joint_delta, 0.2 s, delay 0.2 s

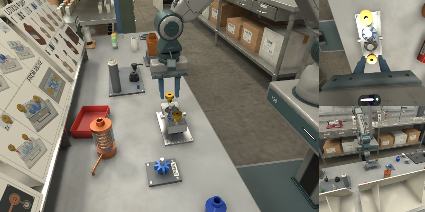R joints 15 32 15 98 -11 51 94, 582 -32 899, -1 0 -100, 100 2 -1, 38. Torso joints 462. Base. Camera 681 594 1296, -8 -81 -57, -99 13 -4

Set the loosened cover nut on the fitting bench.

R413492382499582495944500 B500500500
